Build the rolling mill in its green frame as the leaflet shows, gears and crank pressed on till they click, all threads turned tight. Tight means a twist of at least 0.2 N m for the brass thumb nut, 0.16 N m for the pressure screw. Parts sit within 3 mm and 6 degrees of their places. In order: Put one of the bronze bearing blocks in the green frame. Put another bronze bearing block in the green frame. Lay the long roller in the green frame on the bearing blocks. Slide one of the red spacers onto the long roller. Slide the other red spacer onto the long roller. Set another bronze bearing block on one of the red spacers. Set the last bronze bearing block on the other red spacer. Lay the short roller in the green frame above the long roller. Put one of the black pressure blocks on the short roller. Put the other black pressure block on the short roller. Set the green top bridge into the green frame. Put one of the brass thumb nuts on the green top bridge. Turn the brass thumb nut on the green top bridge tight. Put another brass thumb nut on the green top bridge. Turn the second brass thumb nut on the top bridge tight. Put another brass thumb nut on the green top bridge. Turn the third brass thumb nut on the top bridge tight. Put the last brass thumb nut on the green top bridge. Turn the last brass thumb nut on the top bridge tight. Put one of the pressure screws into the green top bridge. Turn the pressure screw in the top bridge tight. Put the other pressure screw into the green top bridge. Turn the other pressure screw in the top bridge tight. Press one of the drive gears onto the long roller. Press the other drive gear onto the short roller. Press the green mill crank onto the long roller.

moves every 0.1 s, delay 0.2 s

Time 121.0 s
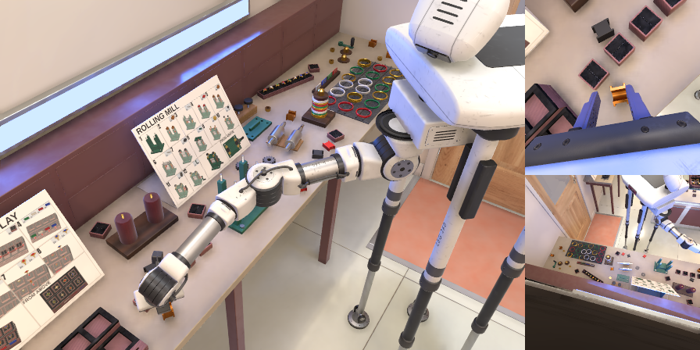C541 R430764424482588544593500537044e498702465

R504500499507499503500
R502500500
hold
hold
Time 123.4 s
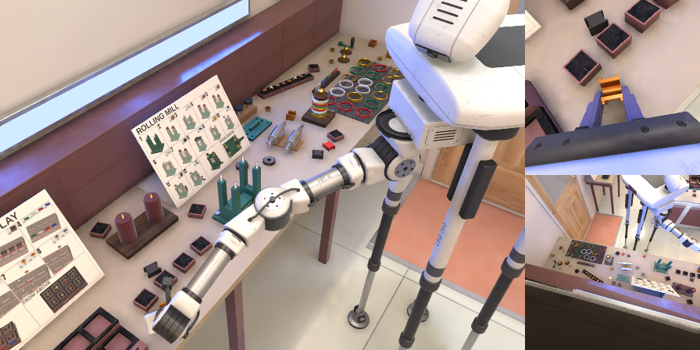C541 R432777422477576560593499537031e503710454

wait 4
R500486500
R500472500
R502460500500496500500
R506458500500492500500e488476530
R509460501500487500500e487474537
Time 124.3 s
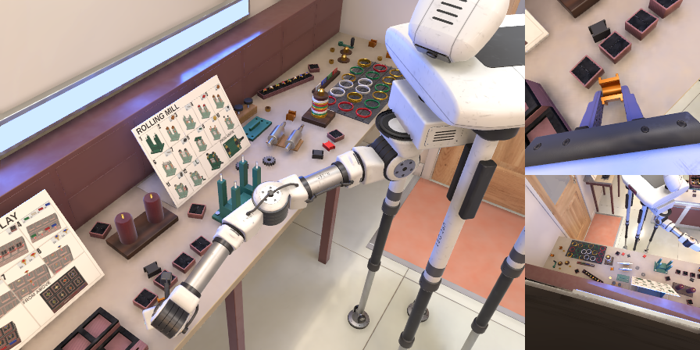C541 R432770422476576560593499537031e502707456

R512465502500483500500e488475539
R515468502500481500500e491476539
R515468501500481500500e495475537
R515469501500481500500e497476532
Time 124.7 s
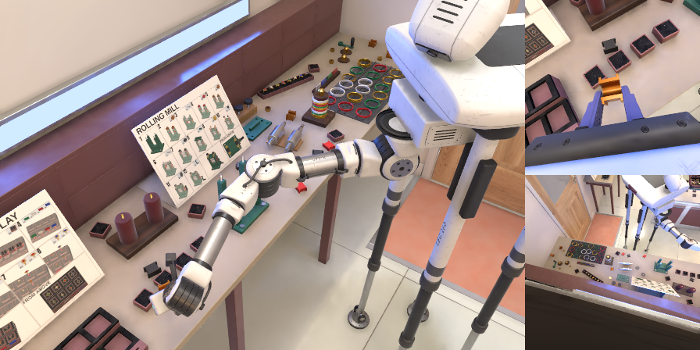C541 R437754423464576554583500556031e497697470

R515468501500480499500e499474531
R515468501500480499500
R515468501500480500500
R515469500500481500500
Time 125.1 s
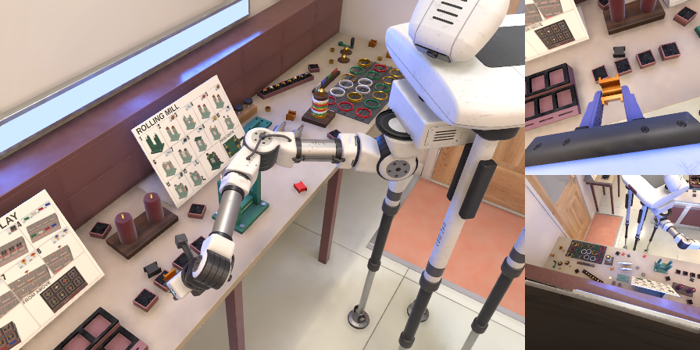C541 R443741423451577541564500577031e496687484

R515468500500481500500
R515469500500481500500
R514472500500482500500
R511478500500486500500
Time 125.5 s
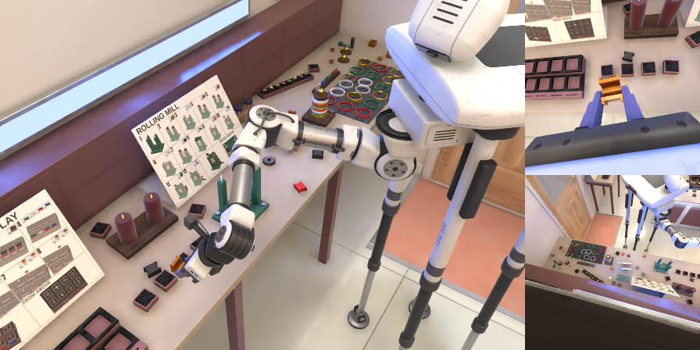C541 R450729423441576526540500591031e497677496

R508484500500491500500
R504492500500495500500
hold
R500500500
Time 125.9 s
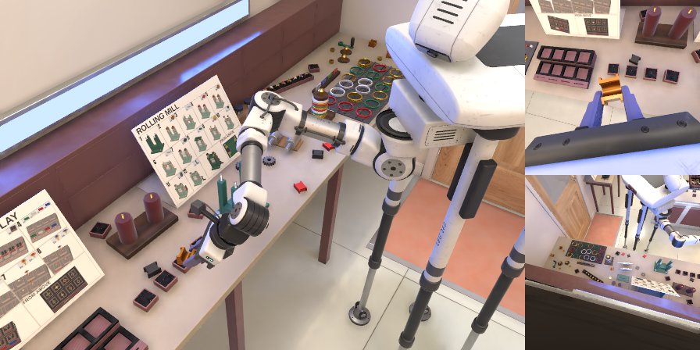C541 R454720423437576515523500597031e500671504

hold
B499499499
B494496493
B483491481
B470484466
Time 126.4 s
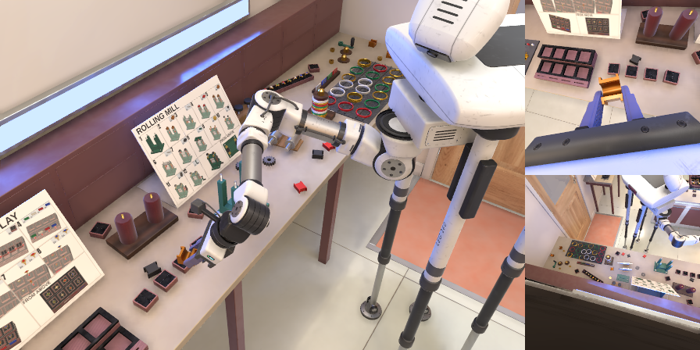C541 R454720423437577515523500597031e500671505

B458479453
B449475443
B444472437
B442471435
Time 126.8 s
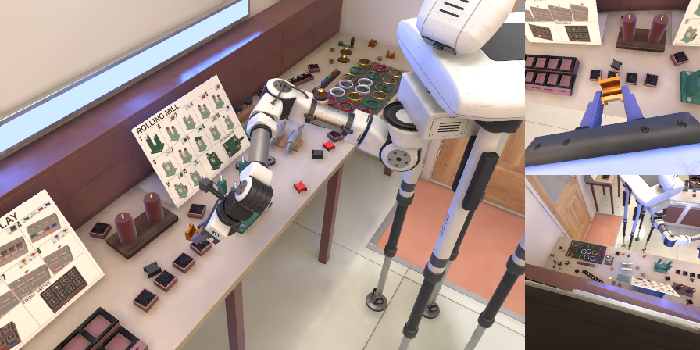C541 R457721441439577519529499596031e511671524

B444472436
B448475441
B456478450
B466482461
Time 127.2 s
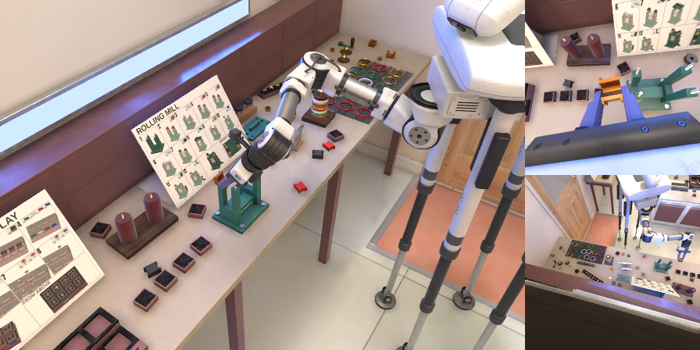C541 R474720497443577531548500588031e540671563

B478488475
B491495489
hold
hold
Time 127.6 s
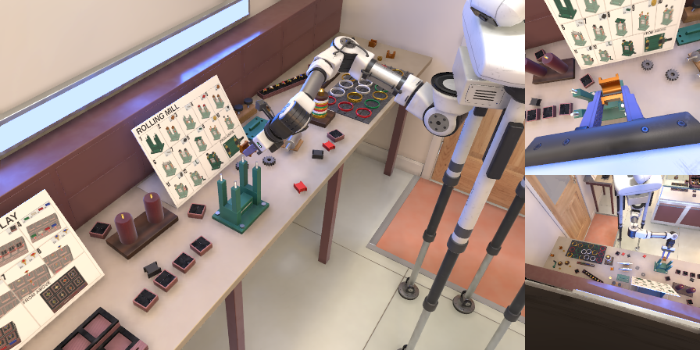C541 R489720527447576537558500582031e562671585

hold
hold
hold
hold
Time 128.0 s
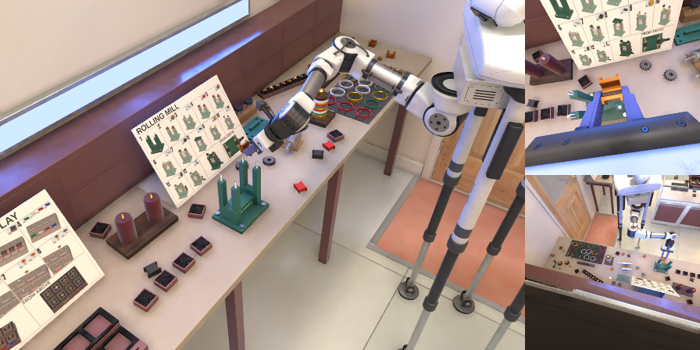C541 R488721527448577537558500582031e562671585

hold
hold
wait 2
R500508500
R501517501
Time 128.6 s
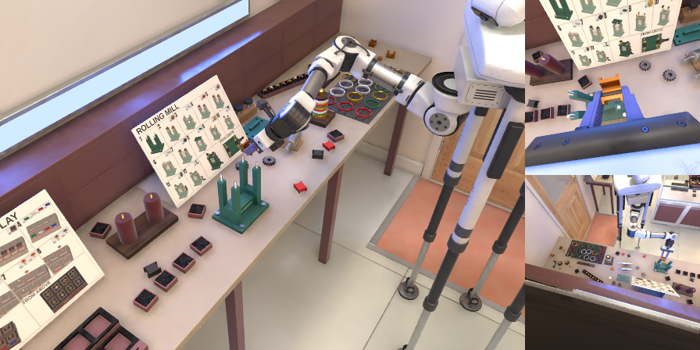C541 R489720527448577537558500581031e562671585

R501523501500499501500
R500523501
R500521501500500501500
R501519501500500501500
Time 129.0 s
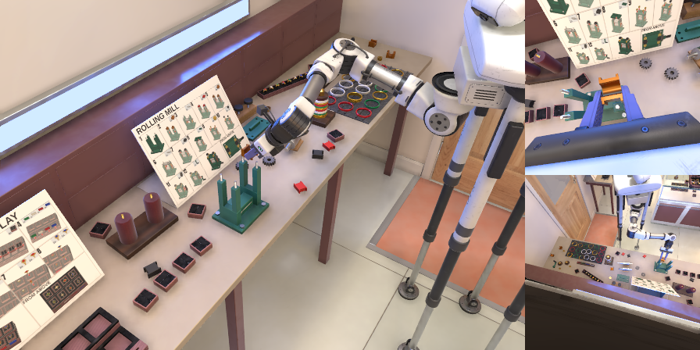C541 R489726527447576537558500582031e562674585

R501513500
R500508500
R500505500
R500505500
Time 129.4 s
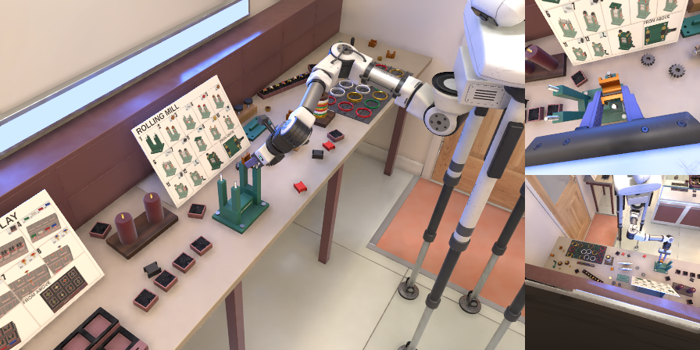C541 R489734528446576537557501582031e561678586

R500503500
hold
hold
hold
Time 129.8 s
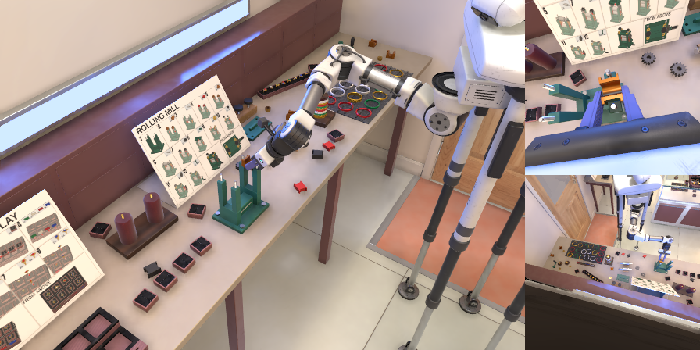C541 R489736528446576537558501582031e561679586

hold
R500509500
R500519499
R500526499
R500527499
R500527499
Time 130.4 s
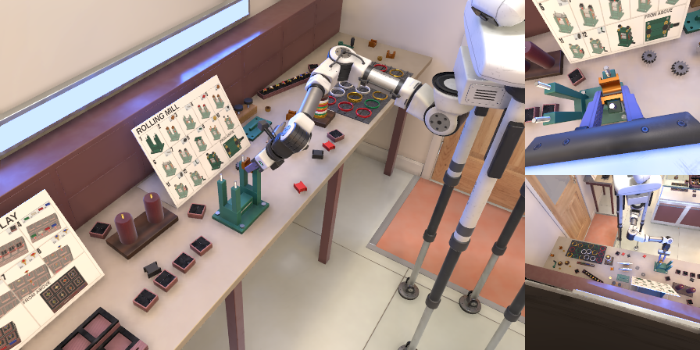C541 R489740528446576537558501582031e561681586

R500527499
R500526498
R500524498
R500517498
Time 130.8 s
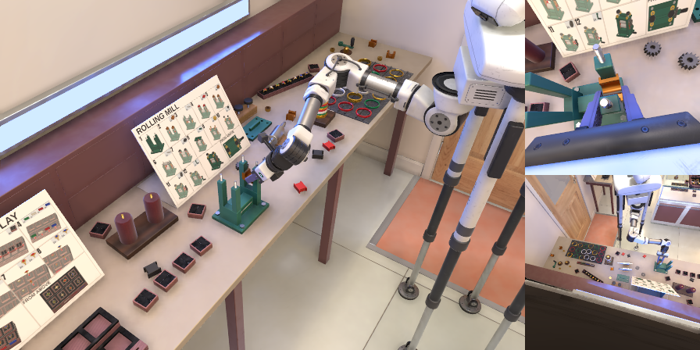C541 R489751528446576537558500582031e559687585

R500511498
hold
hold
hold
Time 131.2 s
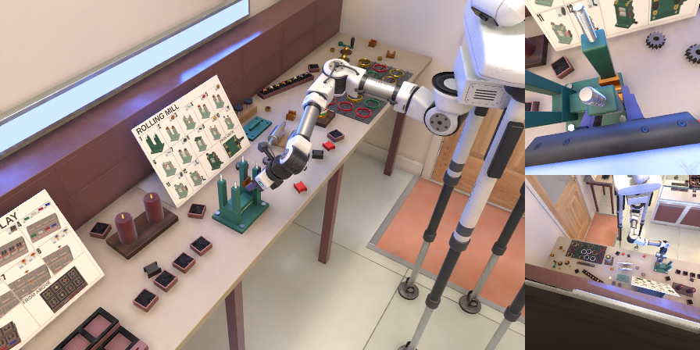C541 R489759528446576538558500582031e558691585

R500500500500500500500
hold
hold
hold
R500500499500500500511
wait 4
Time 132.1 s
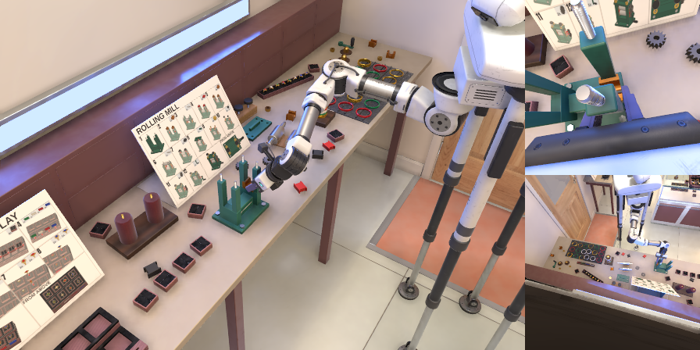C541 R489759528446576538558500582032e558691584

hold
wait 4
R500500501
R500500501499499500500
hold
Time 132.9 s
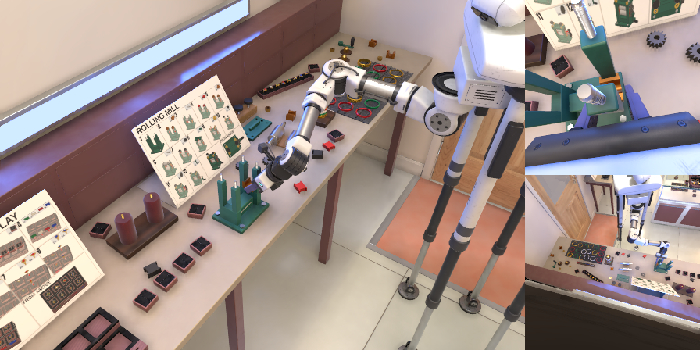C541 R489759528446576538558500582042e558691584

hold
hold
R506490494
R514479488
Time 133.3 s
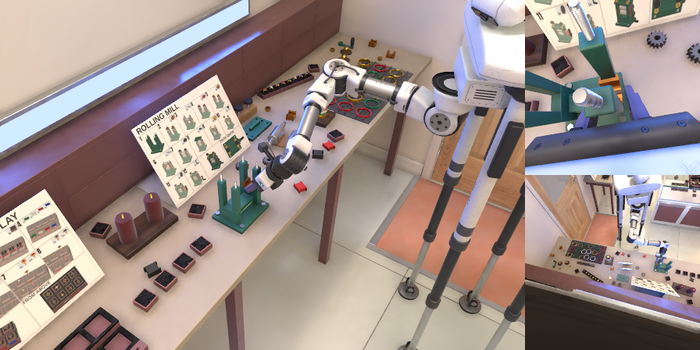C541 R489759528446576537557501582042e559691585

R523467482
R530462482501502500500
R538465496501506500500
R544474516501510500500e512473512
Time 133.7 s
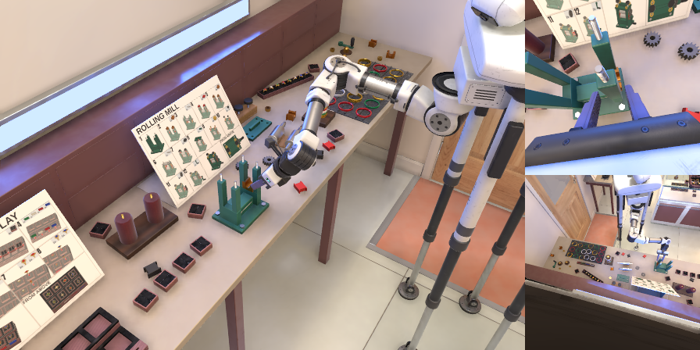C541 R495750523446576537557501582042e559687584

R546486536500514500500e520471521
R545494547500517499500e525478529
R542500554500518499500e529484532
R537501558500518499500e534478531
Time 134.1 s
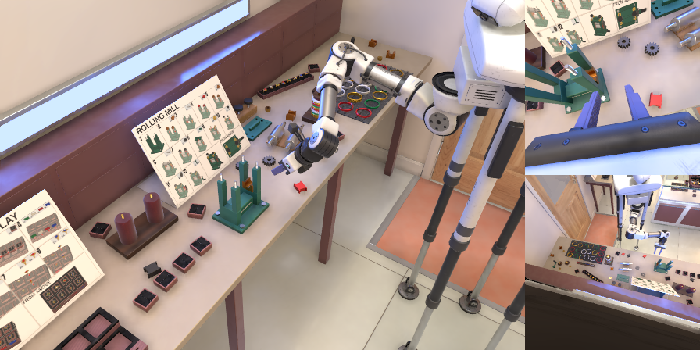C541 R511740528450575543566501575042e563677588

R531501562500518499500e539480532
R525500565500518499500
R519500566500518499500
R515500567500518500500
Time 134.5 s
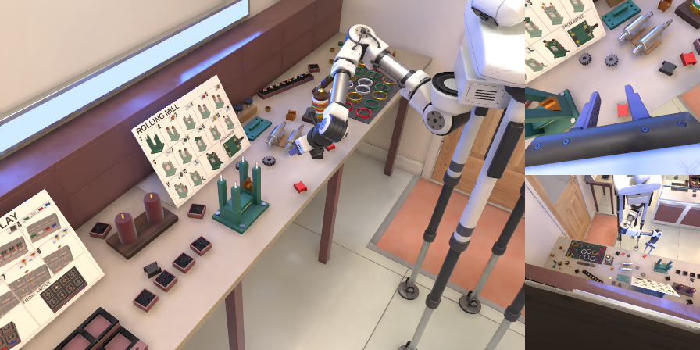C541 R528741554465576555584500554042e577669601

R512502566500518500500
R510503566500518500500
R507506566500518499500
R505509565500517499500
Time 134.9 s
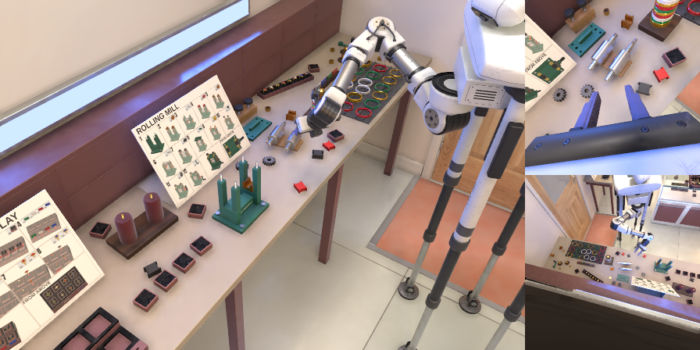C541 R534741581480576561595501531042e595668613

R501514564500517500500
R497517562501517500500
R493522560501517500500
R490525559500517500500
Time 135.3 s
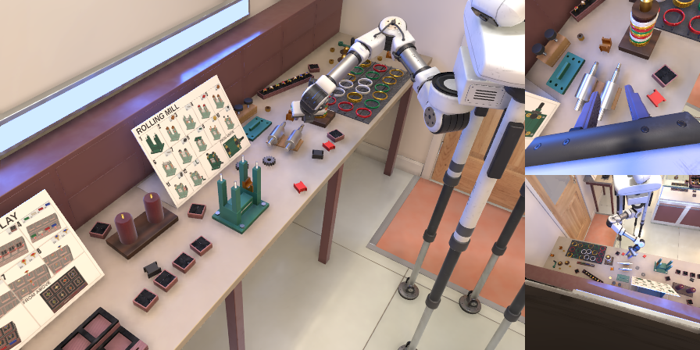C541 R536744604494577564600500509042e607670620

R489526558500517500500
R489526556500517500500
R489525552500515500500
R490523546500513500500
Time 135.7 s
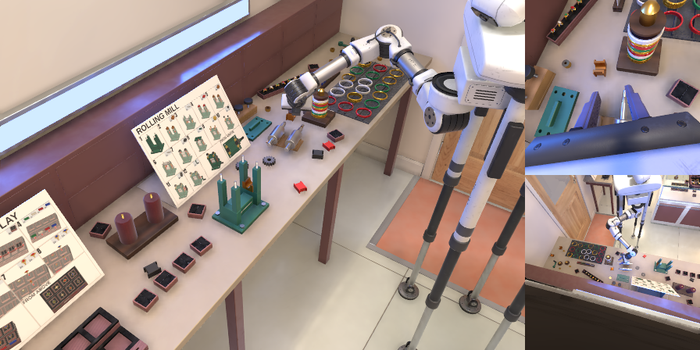C541 R533755632512576563598500481042e607678622

R492517535501510501500
R494511524501507501500
R496506512
R498502504500501500500
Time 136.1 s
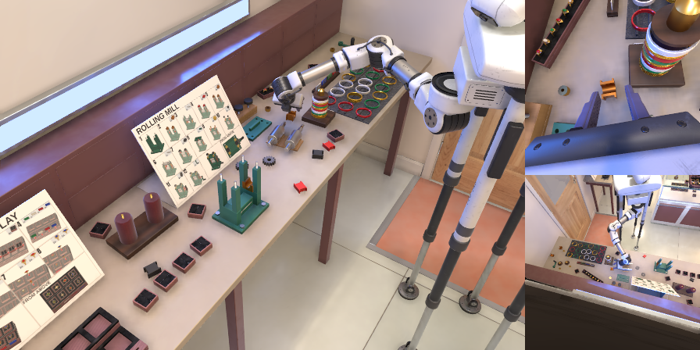C541 R529763650523576560593500464042e601687621

hold
hold
hold
hold
R498510503
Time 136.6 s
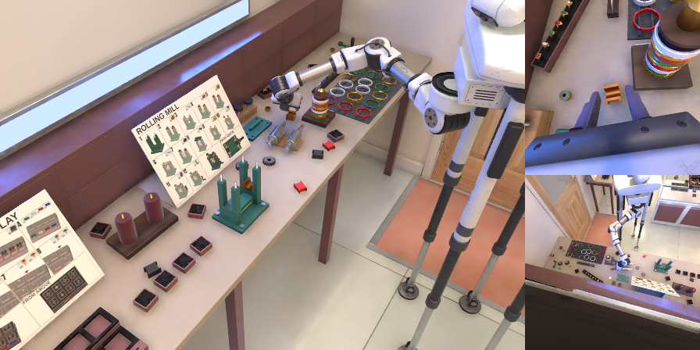C541 R529764652524576560593500462042e600689620

R497519505
R498524505500501500500
R499521502
R500519501
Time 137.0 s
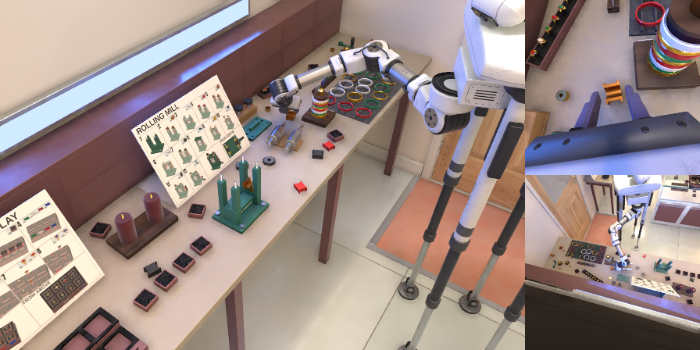C541 R528768653524576560593500462042e599692620

R500517500
R500511500
hold
hold
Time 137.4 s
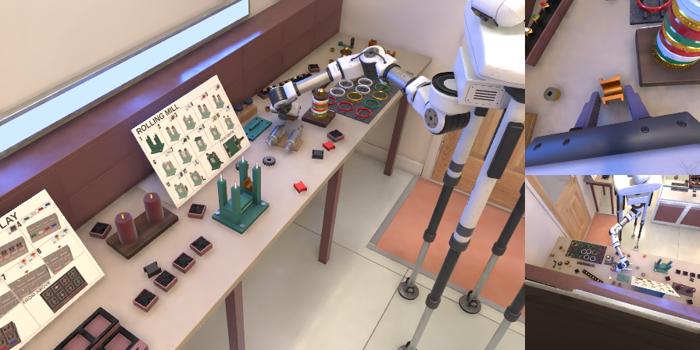C541 R528776654525576559592500461042e597696620

hold
R500500500500500500460
R500500500500500500460
R500500500500500500460
hold
R500500500500500500462
hold
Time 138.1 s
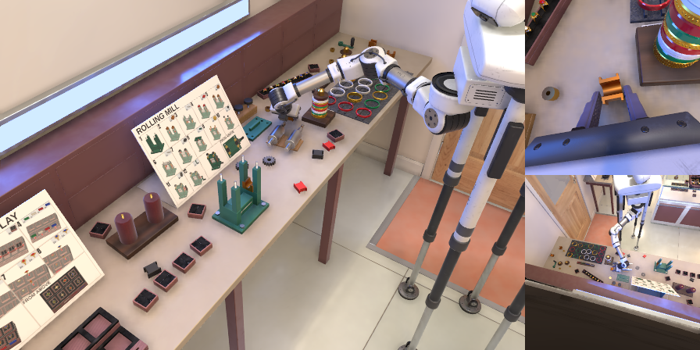C541 R528777654525576560592500462031e597697620

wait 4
R500487500
R499473499
R497460496500498500500
R496457489500496500500
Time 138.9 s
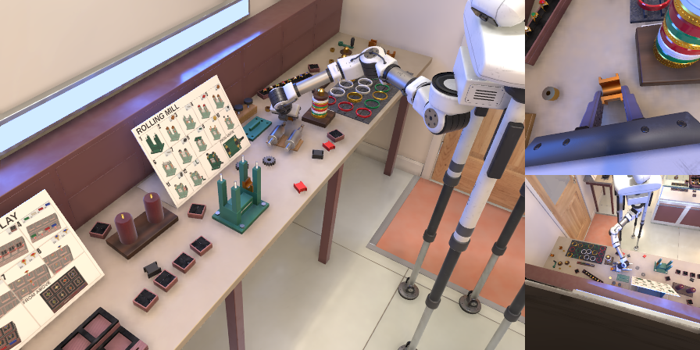C541 R528777654525576560592500462031e597696620

R491454476500492500500
R486453464500488500500
R483451457500486500500
R483451456500485500500
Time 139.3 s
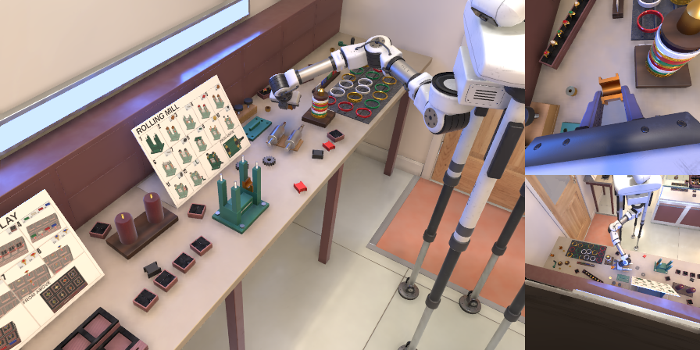C541 R526759649521577561594500467031e600686620

R482452456500485500500
R482452455500485500500
R482454453500485499500
R481458450500485500500
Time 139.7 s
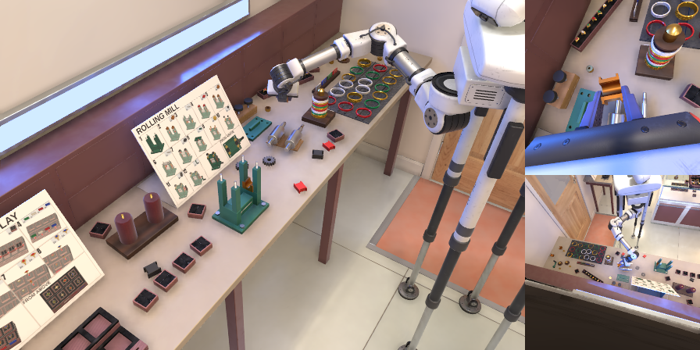C541 R519739631507577564599501488031e599673617

R479466446500485500500
R478473442500484500500
R478481439500484500500
R477488437500485500500
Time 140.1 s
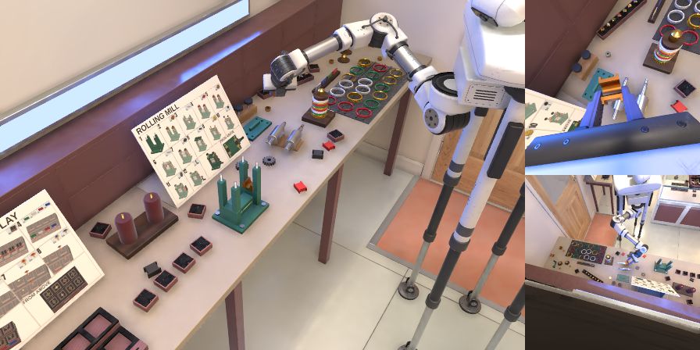C541 R511722611494577564600500509031e595664612

R477495436500485500500
R476498436500485500500
R477500435500485500500
R477501435500485500500
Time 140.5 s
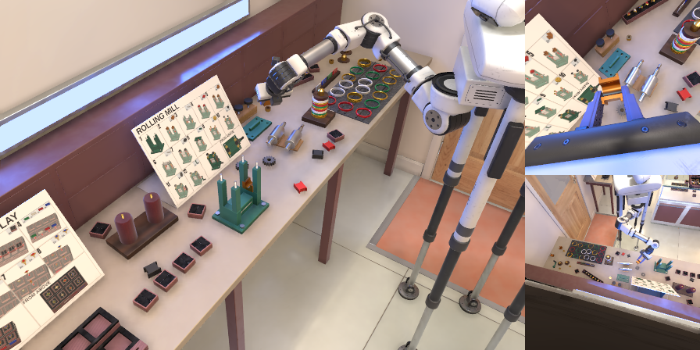C541 R501716585480577561595500531031e585661603

R477502435500485501500
R477503435500485501500
R478505435500485500500
R478507435500485500500
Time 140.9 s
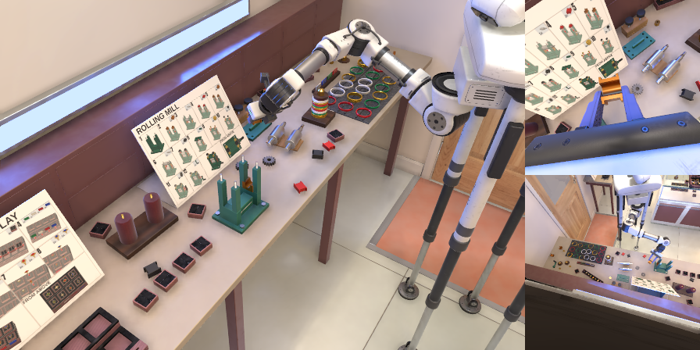C541 R492717562469577556588500548031e572662592

R478508435500485500500
R478509436500485500500
R479509440499486501500
R482509446499487501500
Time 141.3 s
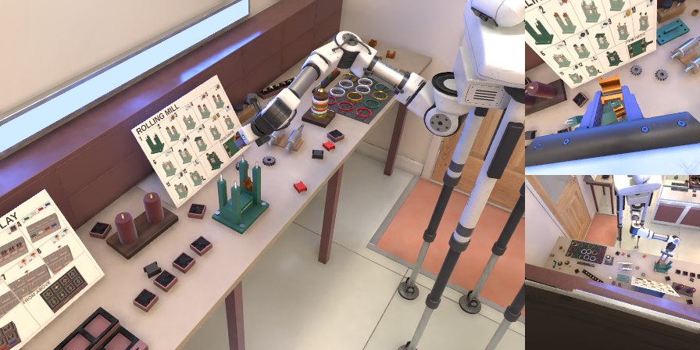C541 R481720532457577548574499568031e560665577

R486507458500490501500
R490504471500493500500
R495501485500496500500
hold
